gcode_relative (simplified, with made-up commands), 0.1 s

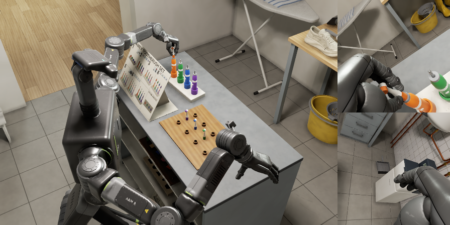R 558 -236 389, 0 0 -100, 100 0 0, 96, tips 15 -12 123, 21 106 124, 4 106 125, -13 107 122, -28 104 102. L 329 821 200, 4 2 -100, -88 -48 -4, 3, tips 15 -36 123, 24 -56 126, 5 -53 125, -10 -43 56, -22 -42 51. Base. Camera 255 -985 1398, 1 73 -68, 100 -4 -3

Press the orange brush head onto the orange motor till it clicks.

T1 G91 G1 X0.3 Y0.7 Z0.0
T2 G91 G1 X0.2 Y0.4 Z2.3 A0.0 B0.0 C0.0 S0.0
